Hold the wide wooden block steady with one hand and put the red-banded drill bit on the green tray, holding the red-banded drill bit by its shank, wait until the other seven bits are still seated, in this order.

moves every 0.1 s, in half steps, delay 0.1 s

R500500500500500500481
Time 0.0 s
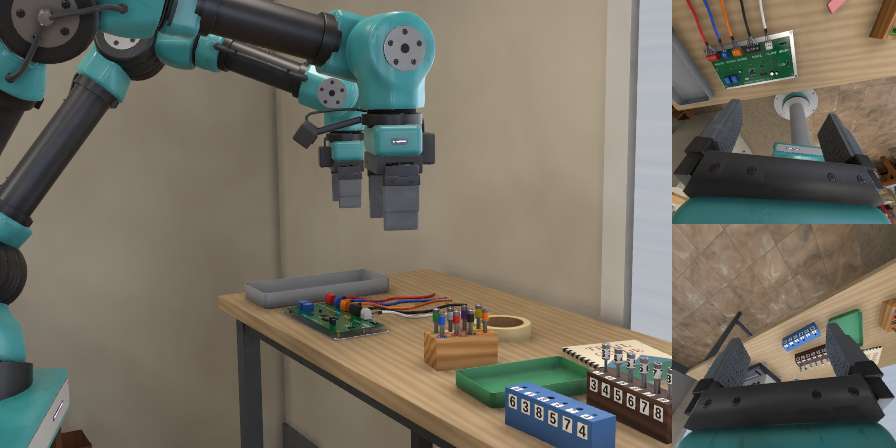C508 R517538518501600500488500599094 L504551662500600500511500401094

R502502506500502503500 L502502496
R505506516500508503500 L504504492500500497500
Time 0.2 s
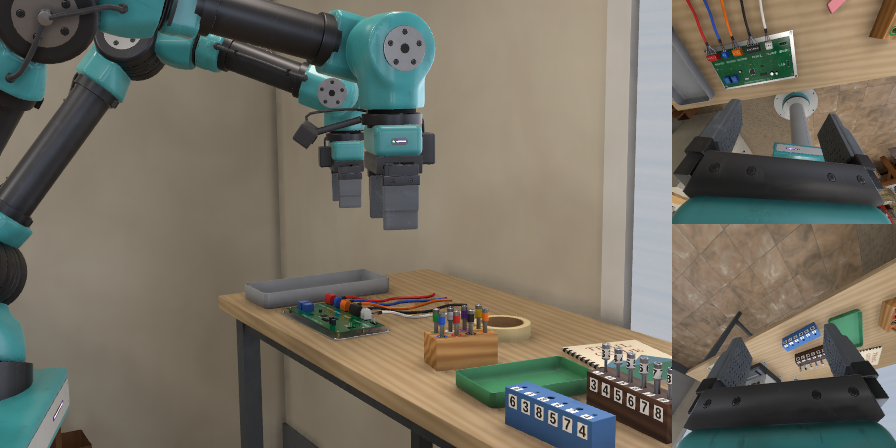C508 R517538518500600499489500599079 L504551662500600500511500401094

R512510531499516506500 L507508484501498494500
R516514546499522511500 L508510475501498494500
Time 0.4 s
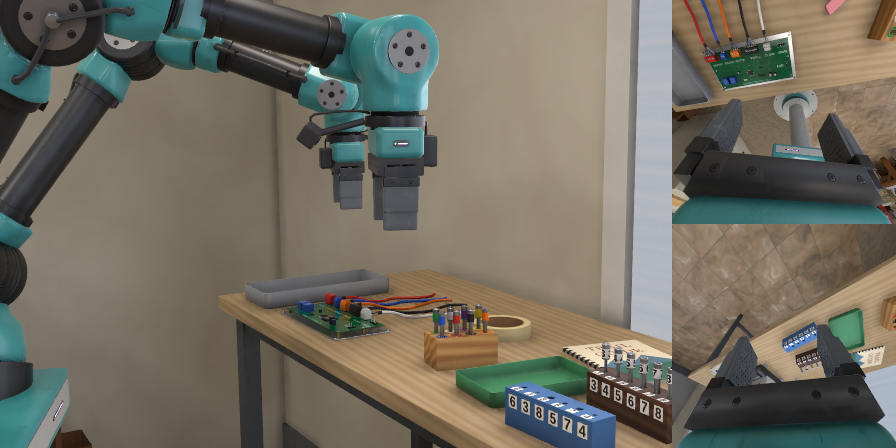C508 R518539521498600499495501600075 L505552660502600500511500401094

R522520559500526516500 L514516466501498492500
R525520567503530516500 L517520458503496487500
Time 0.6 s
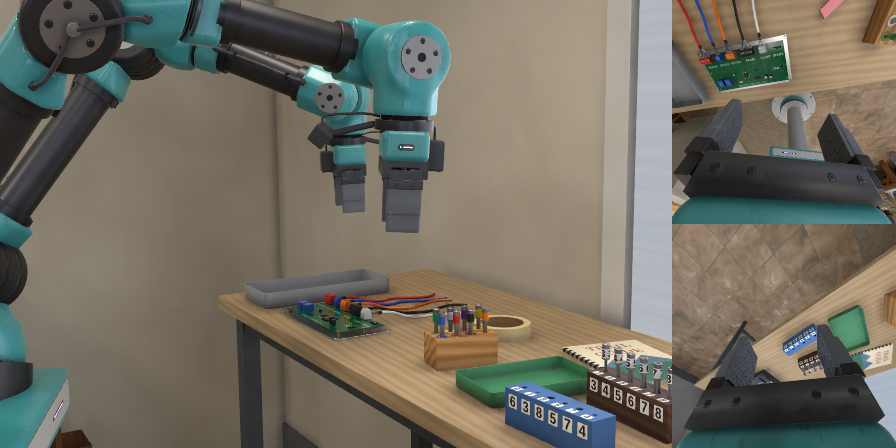C508 R520541528492600500505501600075 L506553657505600501512500401094

R525522567503532516500 L520524451502496486500
R525522570503532516500 L520526448500496484500
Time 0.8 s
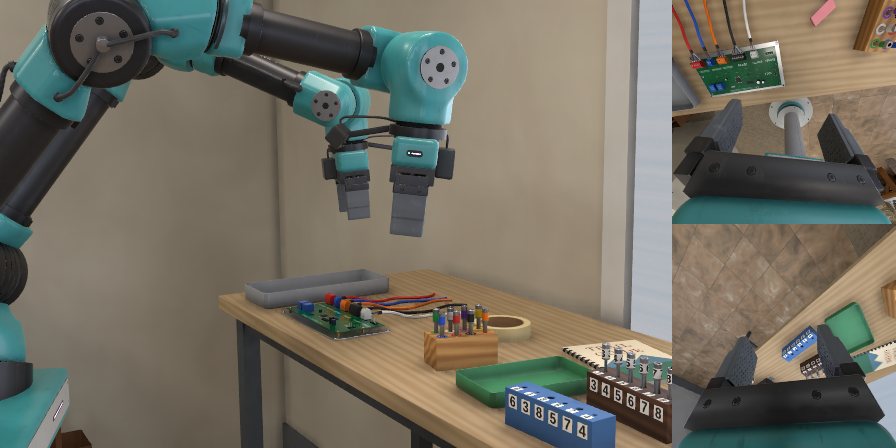C508 R523544535486599502517500599075 L508556651510599502514500401094

R526524571504532515500 L521526447502496483500
R525524570504532515500 L521526447503496485500
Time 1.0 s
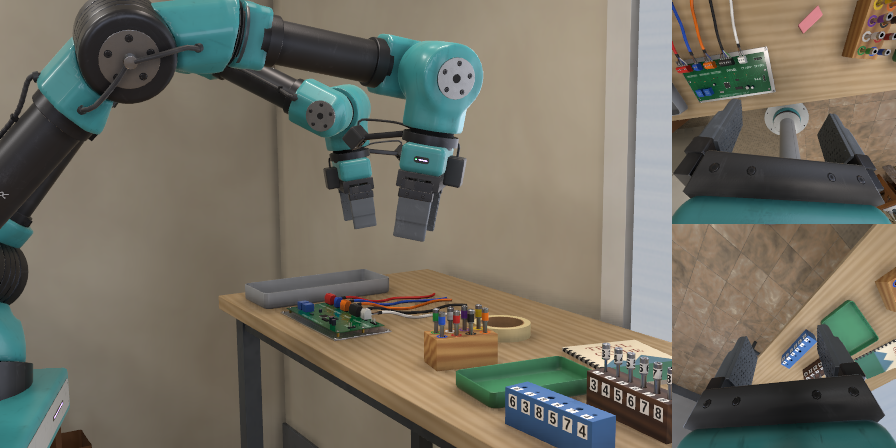C508 R526546543481598505529500596075 L511559646516599503516500401094

R525524570507532515500 L521528447502496486500
R526524571508532514500 L520530448502496486500
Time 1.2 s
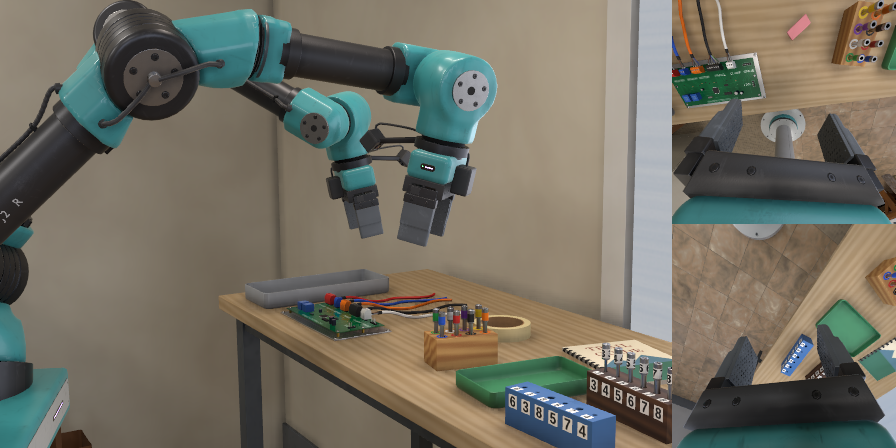C508 R528549551476597510541500591075 L513562640521598504517500401094

R528524570508532514500 L521528447502496483500
R526524571508532514500 L521528447502496483500
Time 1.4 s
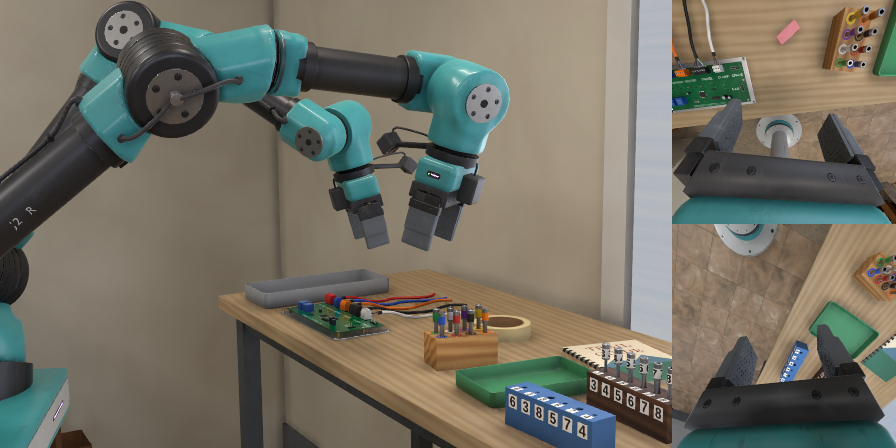C508 R531552559473595516552500586075 L515565634527596505519500402094

R526526571511532514500 L521530447503496485500
R528526570510532512500 L520530448503496485500
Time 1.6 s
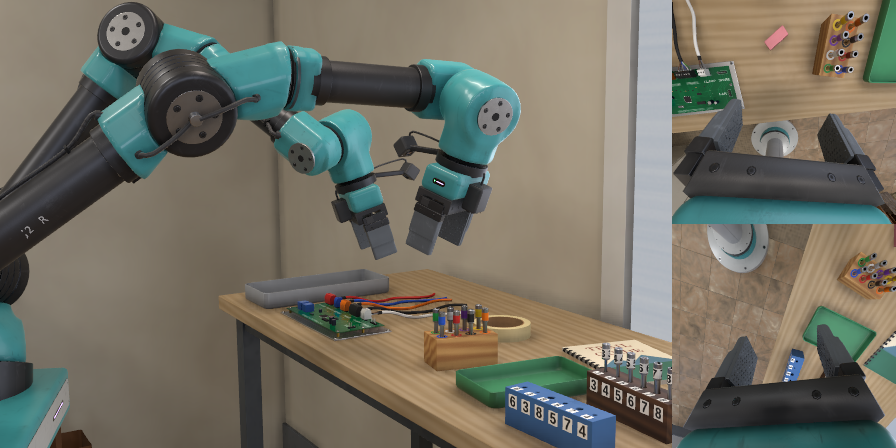C508 R534554567470593523562500579075 L518568628533594507520500402094

R529528571512532511500 L521532450503496485500
R528528570513532510500 L520534451503496485500
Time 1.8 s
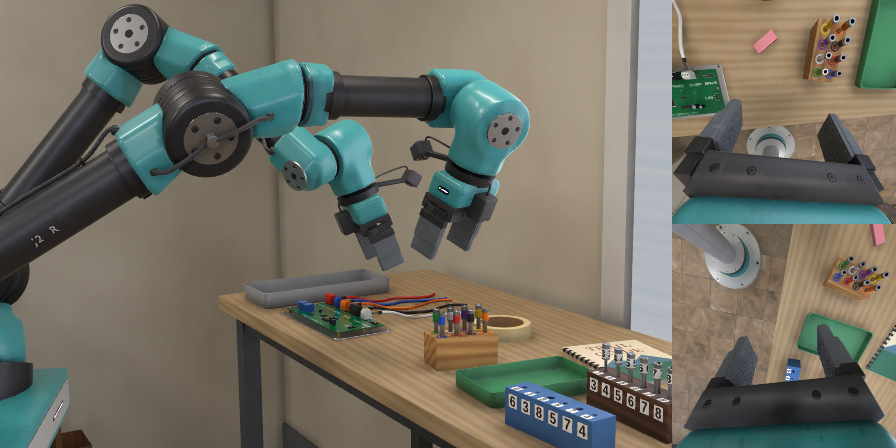C508 R537557575470590530571500570075 L520572622538592509522500402094

R528528567513532510500 L520534451503496485500
R528530570513532510500 L519536454503496485500
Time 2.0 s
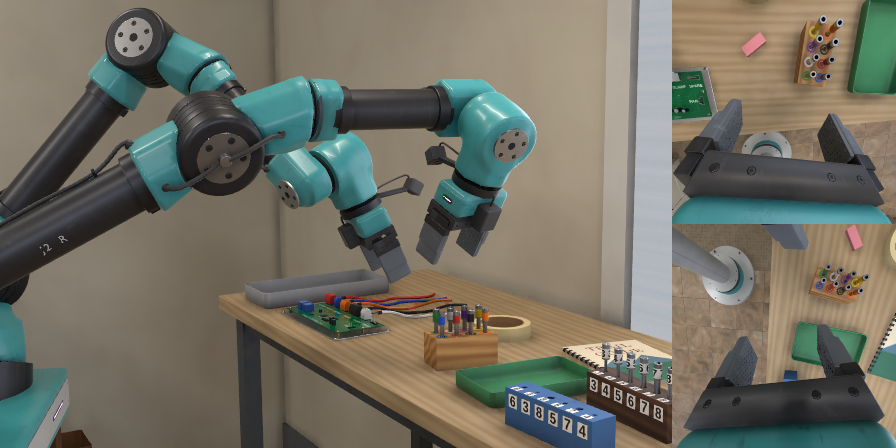C508 R540561582470587538579500561075 L522576617543590511524500403094

R528532570515532509500 L517538458503498485500
R528536567515532509500 L516542462503498485500
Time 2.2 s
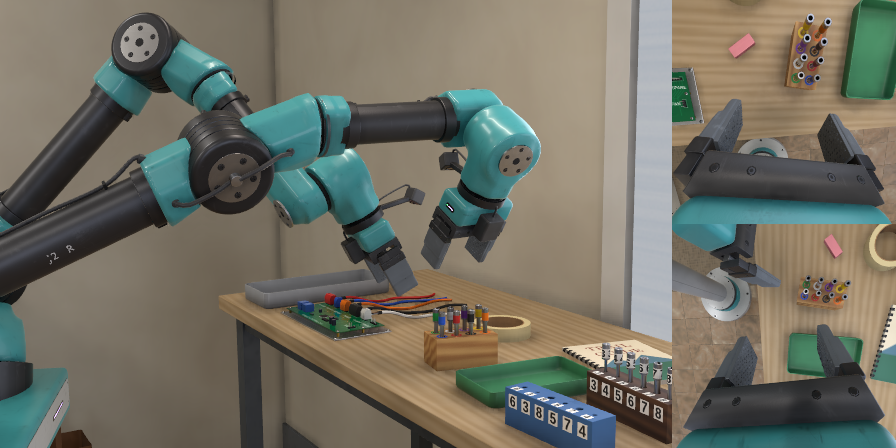C508 R543564590472584546586500551075 L524580612548587512525500403094

R526538561515532506500 L512538470503496487500
R524544552514530504500 L509534480502496490500
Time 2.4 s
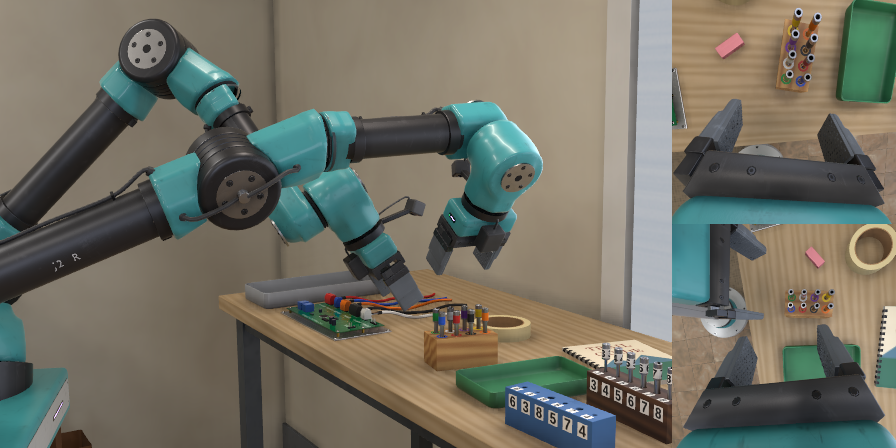C508 R546569597476581554592500540075 L526584608552584514526500404094

R516536536511524504500 L507526489501498492500
R511532520508516504500 L505518496501500494500
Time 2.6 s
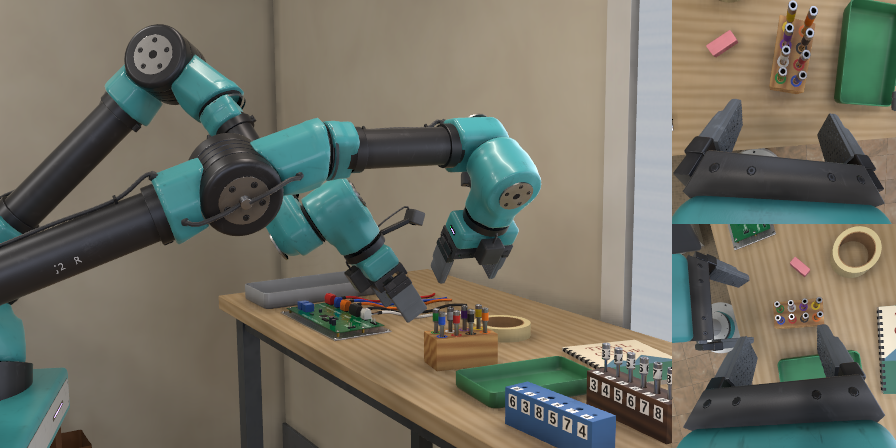C508 R548573601480578559595501531075 L526587607554583515527500404094

R505514506504510499500 L500508500
R501506502502504499500 L500504500
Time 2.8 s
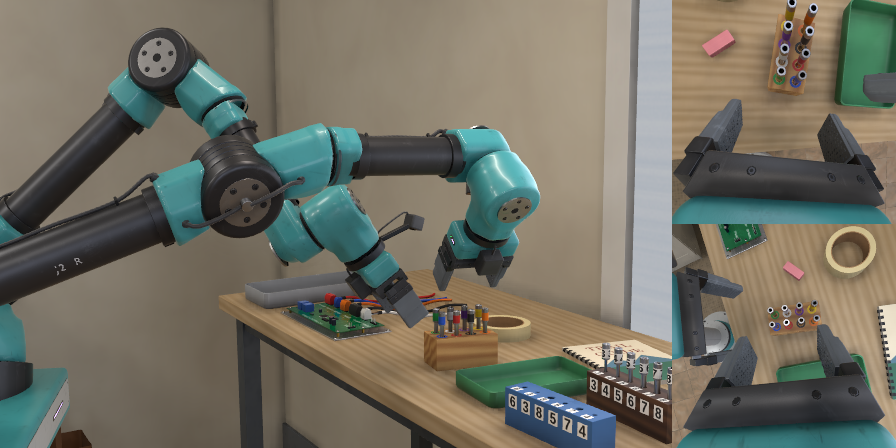C508 R549575602482577562596500527075 L526588607555582515527500404094

hold
hold
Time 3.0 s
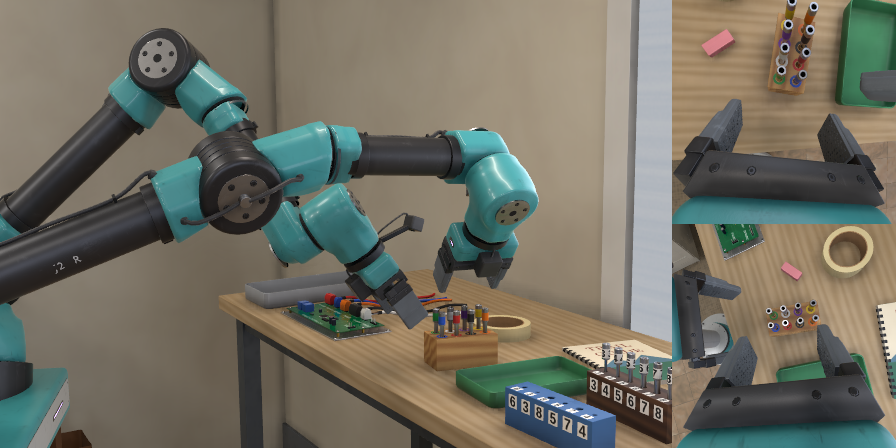C508 R549575603482577562596500527075 L526589607555582515527500404094

R500500500500500500460 L500502500
R500504500500500500460 L504510502
R500508500500500500460 L513522503
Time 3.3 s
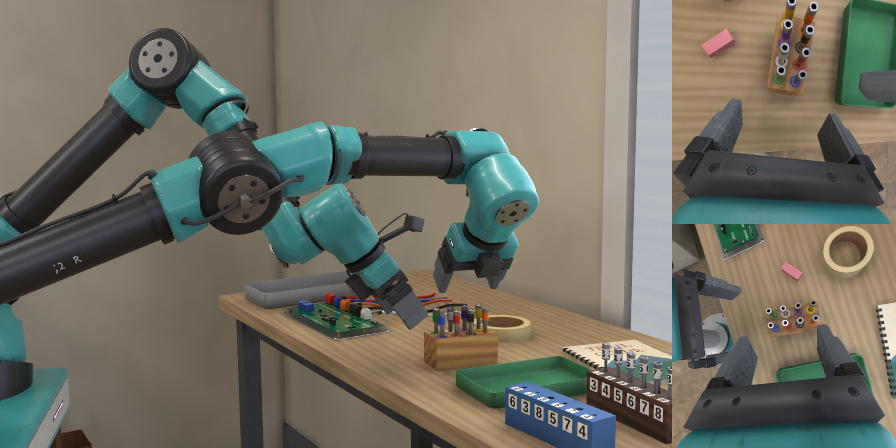C508 R549575603482577562596500527075 L527589607555582515527500404094

R501516502 L523538507
R500522503500500500460 L532552508502498499500
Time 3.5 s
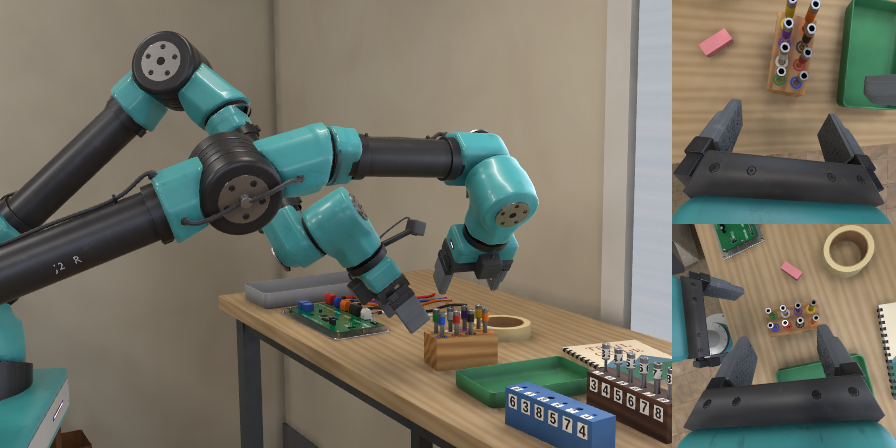C508 R549576603483577562596500527066 L528592607555582515527500404094

R500526503500500500460 L530554509
R498524501500500500462 L526546507499500498460
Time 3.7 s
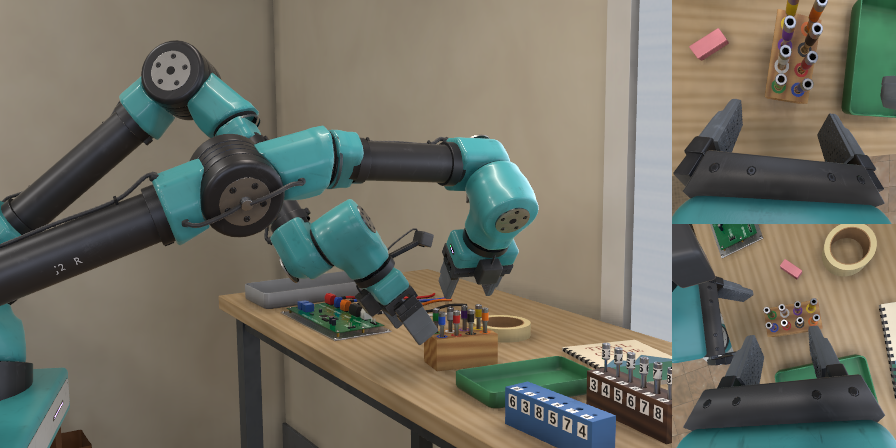C508 R549579603482577562596500527048 L532598608555582516528500404094

R498518501 L521534507499500498460
R500510500 L513522503500500500460
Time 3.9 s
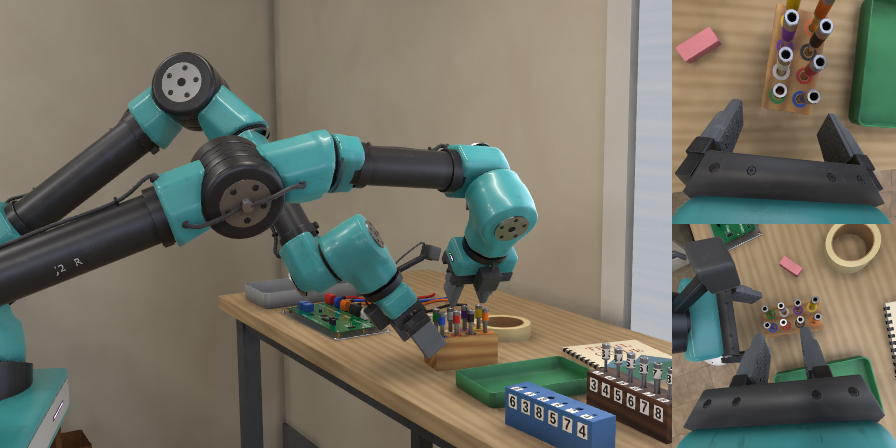C508 R548582603482577562596500527035 L535603609555582516528500404084

L506510501500502500460
L501502502500500500460
